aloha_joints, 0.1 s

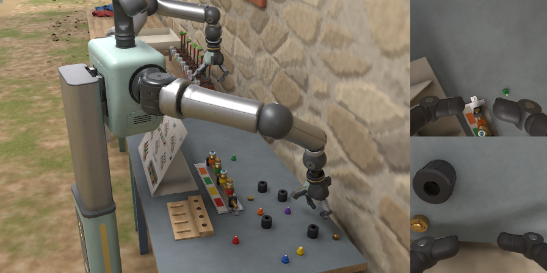R joints 88 55 -120 84 -48 -4 32, 579 -416 61, 20 0 -98, 5 100 1, 33, tips 0 -26 128, 23 102 129, 0 24 131, -23 102 130. L joints 123 47 -126 94 -77 21 -82, 557 339 311, 1 -1 -100, 81 -58 1, 24, tips 0 22 129, 23 -102 129, 0 -20 130, -23 -102 129. Torso joints 860. Base. Camera -346 -1374 1006, 40 80 -45, 89 -45 0
[2.151, 0.813, -2.193, 1.646, -1.350, 0.369, -1.438, 0.19, 0.000, 0.022, 0.129, 0.023, -0.102, 0.129, 0.000, -0.020, 0.130, -0.023, -0.102, 0.129, 1.543, 0.965, -2.100, 1.470, -0.844, -0.065, 0.565, 0.26, 0.000, -0.026, 0.128, 0.023, 0.102, 0.129, 0.000, 0.024, 0.131, -0.023, 0.102, 0.130, 0.860, 0.000, 0.000, 0.000]

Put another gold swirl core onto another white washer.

[2.148, 0.813, -2.194, 1.646, -1.348, 0.367, -1.438, 0.19, 0.000, 0.022, 0.128, 0.023, -0.102, 0.129, 0.000, -0.020, 0.130, -0.023, -0.102, 0.129, 1.492, 0.980, -2.091, 1.333, -0.781, 0.002, 0.497, 0.26, 0.000, -0.026, 0.128, 0.023, 0.102, 0.129, 0.000, 0.024, 0.131, -0.023, 0.102, 0.130, 0.861, 0.000, 0.000, 0.000]
